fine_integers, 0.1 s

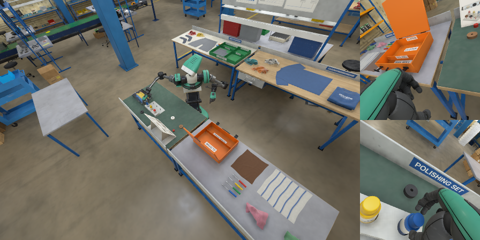R 236 -717 105, 4 4 -100, 47 -88 -1, 40, tips 15 19 125, 24 74 126, 6 74 125, -10 40 66, -21 40 59. L 450 203 183, 6 -19 -98, -98 19 -9, 23, tips 15 -21 124, 15 -73 125, 6 -43 74, -10 -40 66, -21 -39 60. Base. Camera 1903 -119 1656, -63 -6 -78, 5 99 -12
23624,-71685,10479,-30188,-7596,-791,3959,1492,1933,12451,2386,7409,12566,617,7374,12537,-994,4026,6581,-2115,3961,5912,45001,20300,18280,19366,-23607,2814,2262,1483,-2054,12427,1525,-7291,12540,635,-4341,7409,-951,-4003,6615,-2130,-3929,5993,0,0,0

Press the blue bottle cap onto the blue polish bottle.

23613,-71710,11545,-30267,-7616,-547,3959,1493,1872,12454,2381,7403,12568,615,7402,12524,-1003,4021,6560,-2071,3878,5948,44998,20319,18264,19364,-23603,2815,2236,1496,-2040,12426,1520,-7296,12538,630,-4341,7419,-959,-4024,6548,-2112,-3923,5928,-1,7,3
